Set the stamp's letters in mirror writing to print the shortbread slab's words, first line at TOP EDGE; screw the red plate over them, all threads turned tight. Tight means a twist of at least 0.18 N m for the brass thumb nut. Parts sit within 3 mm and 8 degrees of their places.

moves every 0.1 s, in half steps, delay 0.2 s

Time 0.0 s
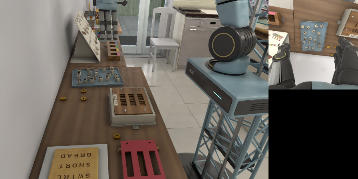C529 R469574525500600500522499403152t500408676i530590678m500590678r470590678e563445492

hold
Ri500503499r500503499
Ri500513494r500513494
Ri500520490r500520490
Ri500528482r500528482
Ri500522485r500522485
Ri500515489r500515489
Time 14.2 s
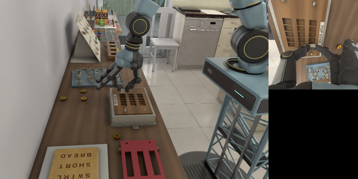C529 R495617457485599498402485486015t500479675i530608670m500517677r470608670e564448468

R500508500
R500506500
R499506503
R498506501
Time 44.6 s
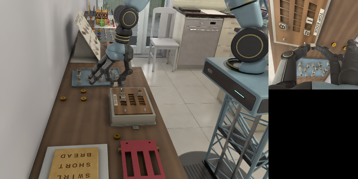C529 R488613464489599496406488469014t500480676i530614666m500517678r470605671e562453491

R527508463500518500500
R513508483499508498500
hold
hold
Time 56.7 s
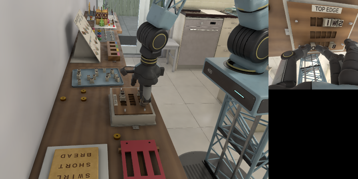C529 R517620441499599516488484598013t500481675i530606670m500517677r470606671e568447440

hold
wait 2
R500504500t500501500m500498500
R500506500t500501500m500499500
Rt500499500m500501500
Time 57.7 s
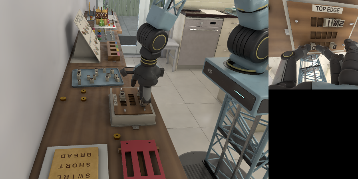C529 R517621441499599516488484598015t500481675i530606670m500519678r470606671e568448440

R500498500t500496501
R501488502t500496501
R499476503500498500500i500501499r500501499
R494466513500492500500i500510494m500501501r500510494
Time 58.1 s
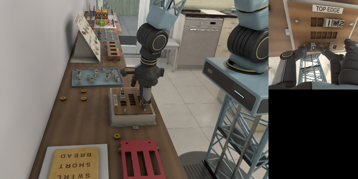C529 R517620440499599516488484598017t500479675i530606670m500519677r470606671e568448439

R483466526500482500500i500513491r500514490
R469478549500468500500i500513491m500502501r500514490
R455492569498456501500i500510492r500505495
R451498578498452501500r500505496
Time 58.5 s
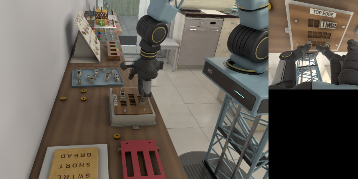C529 R514614446496599516475484595020t500477675i530617663m500520678r470616664e573444446

R453500577500452500500i500504496r500505496
R456498571500454500500r500505496
R456500571500454500500i500502499r500505496e481506542
R456498573500454500500r500504496e482506536
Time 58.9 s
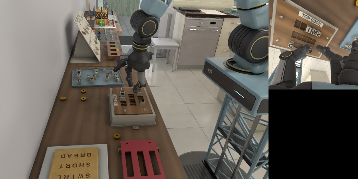C529 R505614460492599513447485584021t500477676i530623658m500521678r470620661e570445454

R456500571500454500500e482508536
R457500572500454500500r500503497e483510541
R457500572500454500500r500504496e482512544
R456498571500454500500e481512546
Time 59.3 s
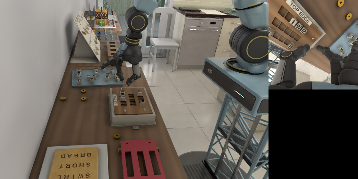C529 R496614474489599509423486562021t500477676i530625657m500521678r470621660e566446463

R456500571500454500500e480514547
R455502572500454500500r500505496e475518548
R454508575500452500500e470524551
R452512576500450500500r500503497e469528561
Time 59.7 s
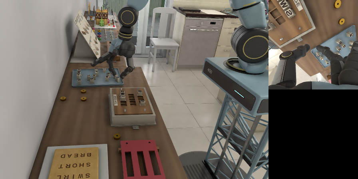C529 R487614489488599504407487533021t500477676i530625657m500521678r470622660e562449473

R451526578499448498500e466540579
R448544585500446500500e457554596
R456550573500454500500
R470536546500472500500
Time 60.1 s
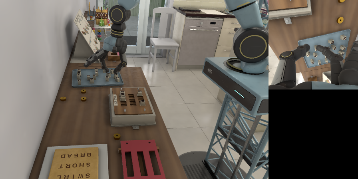C529 R477618505488599499401488498021t500477676i530625657m500521678r470625657e555455486

R488518519501488502500
R497506502501496502500
hold
hold
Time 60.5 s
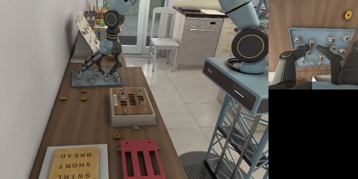C529 R472625513489599497403488480021t500477676i530625657m500521678r470625656e549464499

hold
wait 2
R500500500
hold
hold
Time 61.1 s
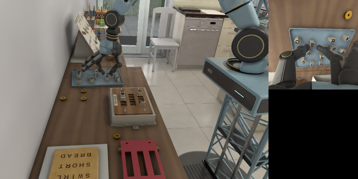C529 R472625513489599497403488480021t500477676i530625657m500521678r470625656e549464499

R501510502
R501520502
R501528502
R500526500
R500520500
R500512500
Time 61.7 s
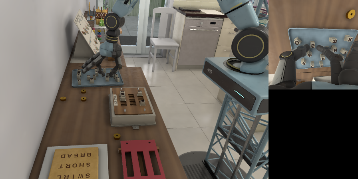C529 R472628514489599497403488480021t500477676i530625657m500521678r470625656e547466500

R500506500
hold
hold
hold
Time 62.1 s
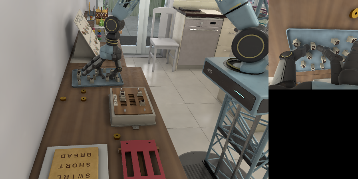C529 R472631514489599497403488480021t500477676i530625657m500521678r470625656e545467500

Rt500503500m500497500
Rt500504500m500496500
hold
Ri500498502m500496499r500498502
Rt500503499i500494505m500494498r500493506
Rt500503499i500493506
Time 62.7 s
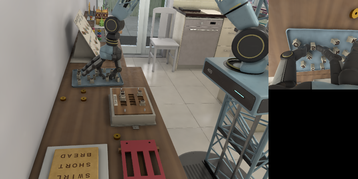C529 R472631514489599497403488480015t500480676i530625657m500518678r470625656e545467500

R500494500i500493506r500492506
R500484500t500504499i500492506r500492506
R503460493500498500500r500492506
R508432486500490500500i500497502r500492505
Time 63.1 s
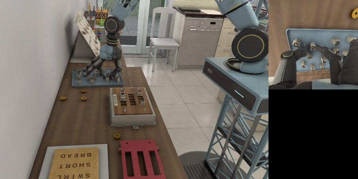C529 R472631514489599497403488480013t500480676i530618663m500516677r470617663e546467500

R522420466500472500500i500496502r500493505
R540428439500450500500i500496503r500494503
R555452413499430498500
R565478395501416497500i500495503r500498501
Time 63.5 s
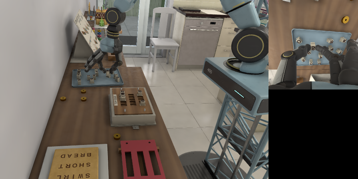C529 R474619510488599496405488471012t500481675i530612667m500516677r470609669e553460498

R568496389500408500500i500499501
R570502383500406500500
R571502385499408498500i500499500
R569502386499410498500i500502498
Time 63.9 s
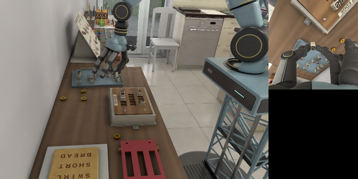C529 R488613487493599491442488419012t500481676i530608670m500516677r470606671e565452495

R561504400499420498500
R548506420499434498500i500499500
R531508446499456498500
R516508472497478499500
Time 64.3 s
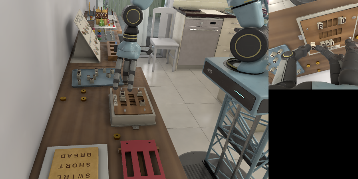C529 R500613467499599489493489401012t500481676i530609669m500516677r470606671e567450493

R505506490
R502502499499500498500
hold
R500500500
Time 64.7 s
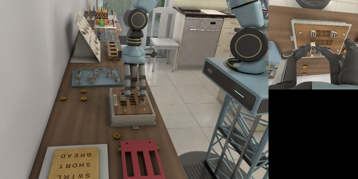C529 R505614460501599488514488402012t500481676i530606670m500516677r470606671e566451493

hold
hold
hold
hold
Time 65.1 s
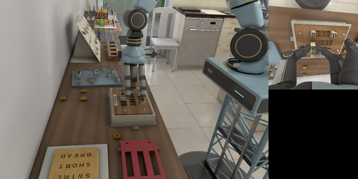C529 R505614460502599488513488402012t500481676i530606670m500516677r470606671e566451493

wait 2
R499508498
R500518496
R501520497
R502516499
R500512500
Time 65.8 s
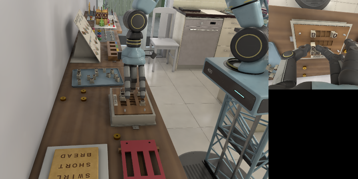C529 R504616459502599488513488402012t500481676i530606670m500516677r470606671e564452493

R500510500
R497508499
hold
R499504498
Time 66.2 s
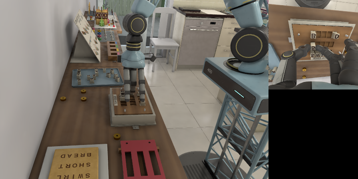C529 R504619459502599488513488402012t500481676i530606670m500516677r470606671e562453493

R500504500
hold
hold
hold
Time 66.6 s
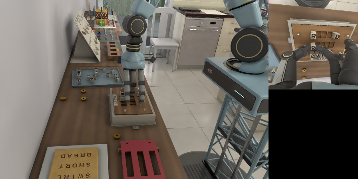C529 R504620459502599488513488402012t500481675i530606670m500516677r470606671e561454493

hold
hold
R500504500t500502499m500498499
R500506500t500499500m500499500
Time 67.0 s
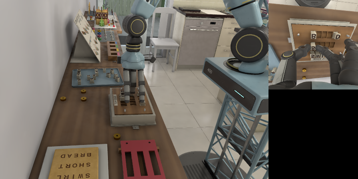C529 R504620459502599488513488402012t500481676i530606670m500516677r470606671e561454493

Rm500501500
R501502502
Rt500498500m500501499
Rt500497500
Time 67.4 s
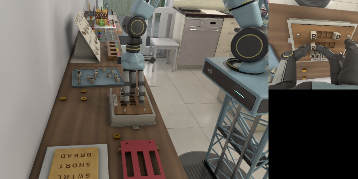C529 R504621459502599488513488402014t500480675i530606670m500518678r470606671e560454493

R501500502t500495501m500503500
R501496502t500495501
R500488500t500495501m500502500
R500480500t500497500i500504497m500501500r500504497
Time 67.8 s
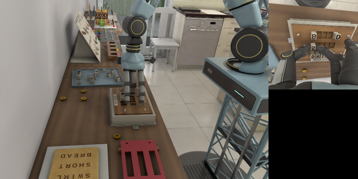C529 R504620460502599488513488402019t500478675i530606670m500520677r470606671e561454493

R495470503500508500500t500499500i500511493r500511492
R487468510500522500500i500514490m500501501r500514491
R476478522500546500500i500513491r500511492
R466490532500568500500i500508493r500509494
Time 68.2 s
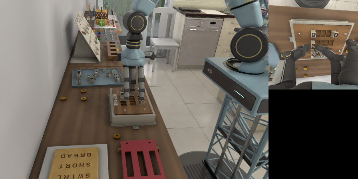C529 R504616460501599488509488401022t500475676i530613666m500521677r470612667e564452493

R455498538500584500500i500505496r500504496
R453500542500592500500
R449500543501596502500r500505496
R451500543501596502500
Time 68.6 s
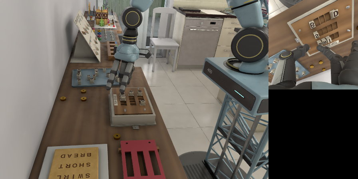C529 R496614467496599489460488409024t500475676i530623658m500522678r470620661e565451489

R449498543501596502500
R451498543500596500500
R449498543500594500500
R449500543502594499500
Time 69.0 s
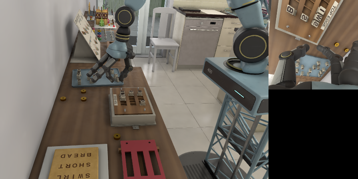C529 R486614476490599494411489457024t500475676i530624657m500522678r470624658e561451482

R449500543502596499500
R449500543503596501500
R450500542503596501500
R448500541500596500500
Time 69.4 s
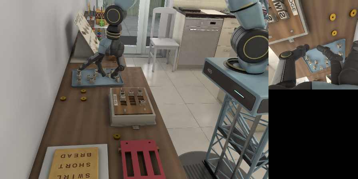C529 R475614486490599502403490524024t500475676i530624657m500522678r470624657e554454473

R449500543500596500500
R448500545500596500500
R449500543502596499500e450542463
R447500544502594499500
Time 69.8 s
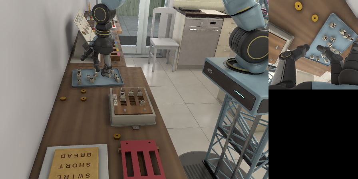C529 R465614495494600508442490581024t500475676i530624657m500522678r470624657e545460463

R448500545501594502500
R447500544501596502500
R449500543500596500500
R447502544500596500500
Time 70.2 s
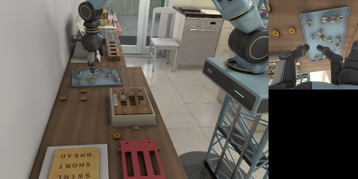C529 R453614506502600510515490598024t500475676i530624657m500522678r470624657e531472455

R448502545501596502500
R448502545499596503500
R448510545499594503500
R451522546498592501500
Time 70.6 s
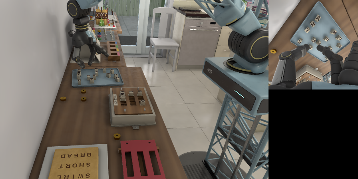C529 R443614514507599507569490572024t500475676i530624657m500522678r470624657e522482453

R455540541500584500500
R463550536501570502500
R477542523501546502500
R488524512499524503500
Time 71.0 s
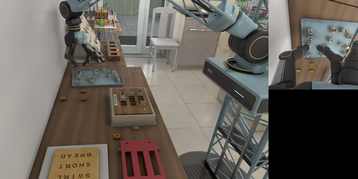C529 R433620522510599502598490516024t500475676i530624657m500522678r470624657e512499457

R497510502499510503500
R500504500
hold
hold
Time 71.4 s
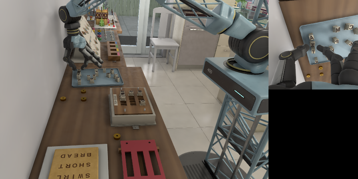C529 R431625525509600500600491499024t500475676i530624657m500522678r470624657e508506460

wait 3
R501508502
R499520503
R499526503
R500526500
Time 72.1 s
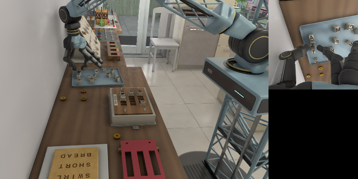C529 R431625525509600500600491500024t500475676i530624657m500522678r470624657e508506460

R500520500
R500514500
hold
hold
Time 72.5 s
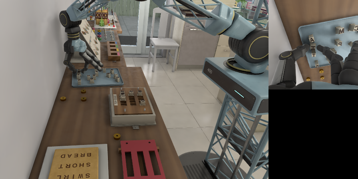C529 R431631525509600500600491500024t500475676i530624657m500522678r470624657e506509461

hold
hold
Rt500501500m500498500
Rt500505500m500495500
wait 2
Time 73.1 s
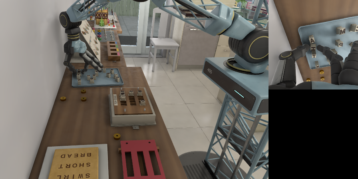C529 R431631525509600500600491500023t500475676i530624657m500522678r470624657e506509461

Rt500501500m500496499
Rt500502499i500496504m500495498r500496503
Rt500503499i500494505m500494498r500494505
R500490500i500493506r500493506
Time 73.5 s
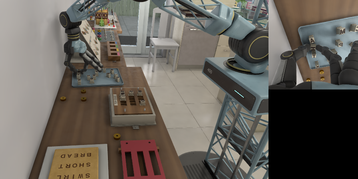C529 R431631525509600500600491500016t500479676i530624657m500518678r470624657e506509461

R502476499502498499500r500492506
R507448496502492499500i500495504
R515428486500482500500i500497502
R533422469500460500500r500496502
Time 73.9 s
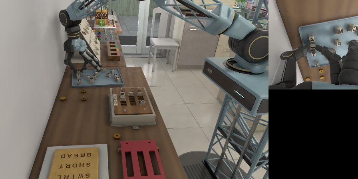C529 R432626525509600501600491502015t500479676i530617664m500517678r470614665e508506459

R550436451500438500500i500498501
R564462436502420499500i500497502
R574484432502410499500
R578498427501406497500
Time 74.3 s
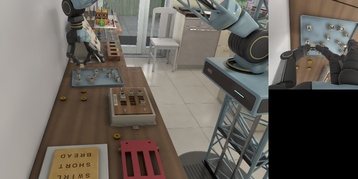C529 R439614518507600504594492533015t500479676i530614666m500517678r470610667e515493455

R578500427501404497500
R577500426499404498500
R577498426499404498500
R578498427500406500500
